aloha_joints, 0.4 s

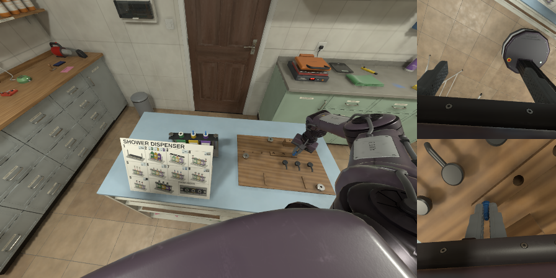R joints 69 62 -120 39 -47 28 -40, 398 -657 45, 0 0 -100, 85 52 0, 8. L joints 17 137 -17 112 -75 43 103, 326 482 458, 0 0 -100, 0 -100 0, 110. Torso joints 909. Base. Head -17 52. Camera 126 -24 753, 59 -18 -79, -30 -95 0
[0.288, 2.389, -0.297, 1.948, -1.317, 0.748, 1.799, 1.00, 1.203, 1.085, -2.102, 0.689, -0.816, 0.489, -0.701, 0.07, 0.909, 0.000, 0.000, 0.000, -0.304, 0.906]

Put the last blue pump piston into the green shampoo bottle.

[0.289, 2.389, -0.298, 1.948, -1.317, 0.748, 1.799, 1.00, 1.302, 1.158, -2.099, 0.789, -0.892, 0.428, -0.737, 0.00, 0.909, 0.000, 0.000, 0.000, -0.301, 0.906]
